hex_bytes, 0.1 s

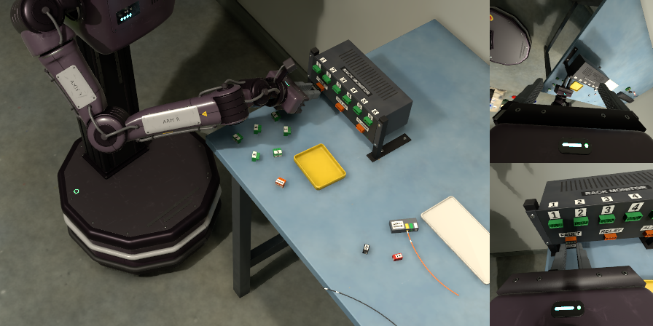R 171 1517 1355, 71 51 48, 56 0 -83, 19. L 171 1246 1585, 15 91 -39, 89 -29 -35, 110. Camera 2387, 0 80 60, 100 0 0

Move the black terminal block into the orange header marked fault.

80C807817800800800FFF801800800800800800000
